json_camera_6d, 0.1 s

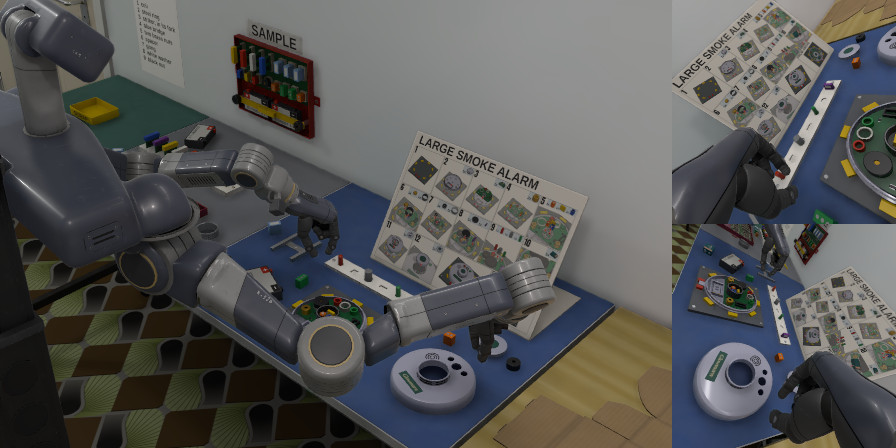R 239 207 1475, 0 85 53, -19 -52 83, 7, tips 15 31 125, 16 62 125, 6 44 74, -10 40 66, -21 39 60. L -30 52 1788, 7 84 54, -97 18 -14, 5, tips 15 -32 124, 16 -61 126, 6 -43 75, -10 -40 66, -21 -39 60. Base. Camera 1070, -1 -85 -53
{"right": {"position": [0.239, 0.207, 1.475], "rotation": [-0.982, 0.103, -0.158, -0.188, -0.521, 0.832], "gripper": 0.007, "thumb": [0.015, 0.031, 0.125], "index": [0.016, 0.062, 0.125], "middle": [0.006, 0.044, 0.074], "ring": [-0.010, 0.040, 0.066], "little": [-0.021, 0.039, 0.060]}, "left": {"position": [-0.030, 0.052, 1.788], "rotation": [0.216, 0.513, -0.830, -0.974, 0.177, -0.144], "gripper": 0.005, "thumb": [0.015, -0.032, 0.124], "index": [0.016, -0.061, 0.126], "middle": [0.006, -0.043, 0.075], "ring": [-0.010, -0.040, 0.066], "little": [-0.021, -0.039, 0.060]}, "base": [0.000, 0.000, 0.000]}

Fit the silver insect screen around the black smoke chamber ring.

{"right": {"position": [0.238, 0.207, 1.475], "rotation": [-0.982, 0.105, -0.156, -0.188, -0.521, 0.833], "gripper": 0.006, "thumb": [0.015, 0.032, 0.125], "index": [0.016, 0.062, 0.125], "middle": [0.006, 0.044, 0.074], "ring": [-0.010, 0.040, 0.066], "little": [-0.021, 0.039, 0.060]}, "left": {"position": [-0.030, 0.052, 1.788], "rotation": [0.216, 0.514, -0.830, -0.974, 0.178, -0.143], "gripper": 0.006, "thumb": [0.015, -0.032, 0.124], "index": [0.016, -0.062, 0.126], "middle": [0.006, -0.043, 0.075], "ring": [-0.010, -0.040, 0.066], "little": [-0.021, -0.039, 0.060]}, "base": [0.005, -0.021, 0.069]}
